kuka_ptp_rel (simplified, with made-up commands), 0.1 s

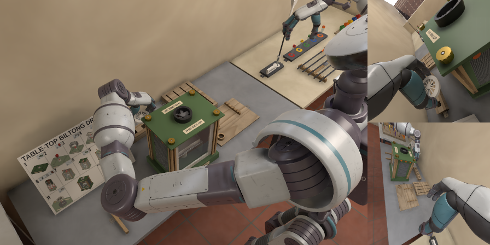R joints 126 102 -109 115 108 -69 -33, 452 -518 436, -1 0 -100, 70 71 0, 88, tips 21 4 153, 34 112 155, 9 112 155. L joints 60 43 -55 84 91 -68 -66, 720 193 200, 16 0 -99, 1 100 0, 69, tips 22 -12 153, 34 -101 155, 9 -102 154. Torso joints 564. Base. Camera -126 678 1241, 50 -43 -75, -66 -75 0

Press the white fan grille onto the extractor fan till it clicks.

R: PTP_REL {A1 0.08, A2 0.07, A3 0.13, A4 0.10, A5 -0.01, A6 -0.07, A7 0.06}
R: GRIP(87.6)
L: PTP_REL {A1 1.60, A2 0.58, A3 0.35, A4 1.52, A5 0.53, A6 -1.37, A7 1.82}
L: GRIP(54.1)
